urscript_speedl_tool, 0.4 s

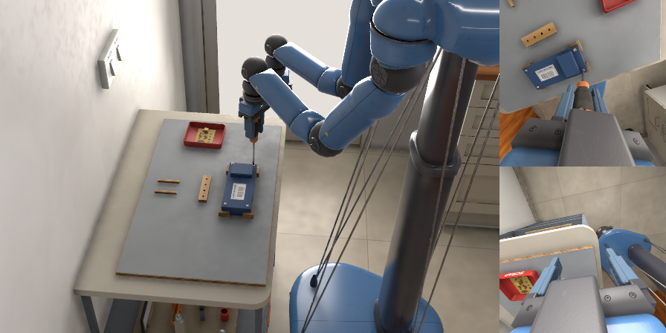R 89 1366 1844, 0 100 0, 100 0 -10, 86. L 18 1277 1573, 0 100 0, 62 0 79, 33. Base. Camera 1468, 0 67 74, 100 0 0

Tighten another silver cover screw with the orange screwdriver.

speedl(in_tool([0.000, 0.000, 0.000, 0.00, 0.00, 0.00]), a=5) # right
rq_move(21) # right
speedl(in_tool([0.002, -0.004, 0.000, -0.01, 0.00, 2.16]), a=5) # left
rq_move(255) # left
set_base([0.000, 0.000, 0.000])
